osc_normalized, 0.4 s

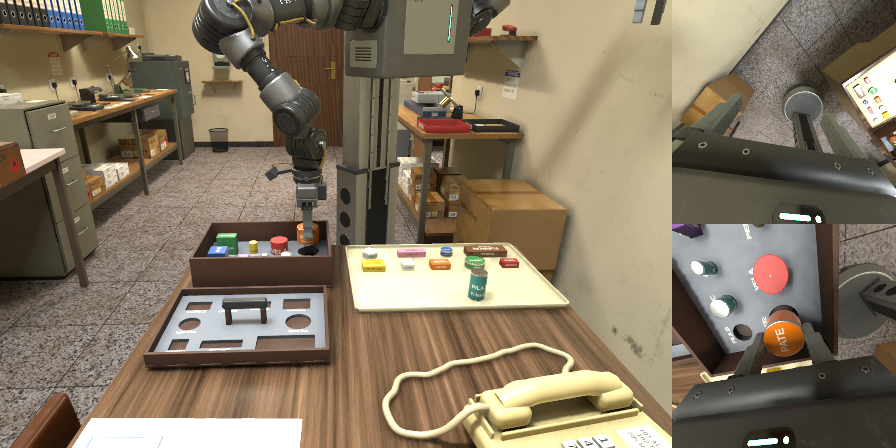R 235 -500 87, 0 0 -100, -83 56 0, 51. L 538 377 567, 0 0 -100, 0 -100 0, 110. Base. Camera 1045 -1031 489, -74 56 -37, 60 80 0

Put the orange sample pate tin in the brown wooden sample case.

[0.002, 0.005, -0.107, 0.000, 0.000, 0.000, 0.22, 0.000, 0.000, 0.000, 0.000, 0.000, 0.000, -1.00, 0.000, 0.000, 0.000]
